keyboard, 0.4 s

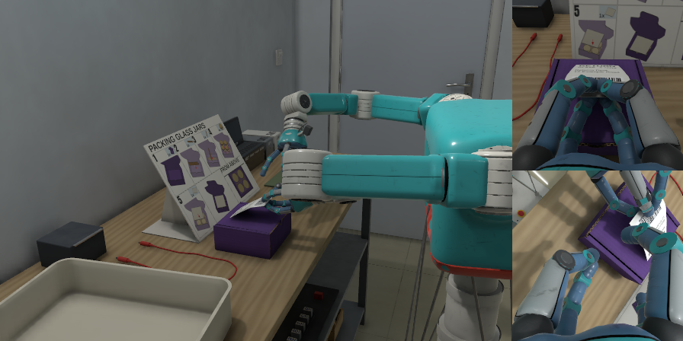R 80 424 1208, -14 81 -56, -93 10 37, 73, tips 0 -7 123, 39 0 123, 0 79 119, -8 0 124. L 15 461 1110, -89 28 37, 8 -69 72, 1, tips 0 7 123, 7 0 123, 0 -7 123, -8 0 123. Base. Camera 584, -1 32 95, 100 3 0

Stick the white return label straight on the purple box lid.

R> a70 f17 s21 i1 j7 x1 L> a1 f19 k3 l6 x1
